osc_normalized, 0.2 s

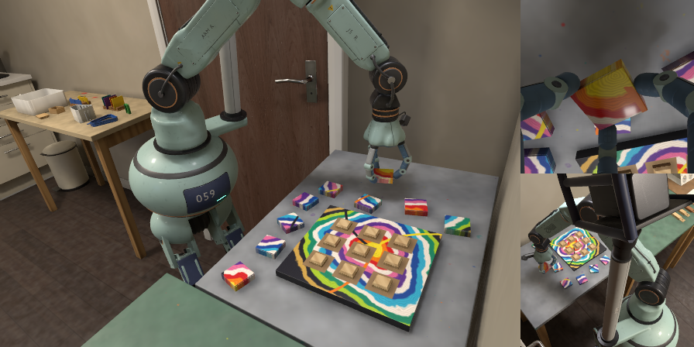R 389 344 68, 0 1 -100, 88 -47 0, 52, tips 0 -34 146, 29 17 146, -30 18 147. Base. Camera 856 -335 525, -74 48 -48, 59 80 -11

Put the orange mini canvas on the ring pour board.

[0.119, -0.231, 0.025, -0.010, 0.000, -0.058, 0.47, 0.000, 0.000, 0.000, 0.000, 0.000, 0.000, 0.000, 0.000, 0.000, 0.000, 0.000, 0.000]
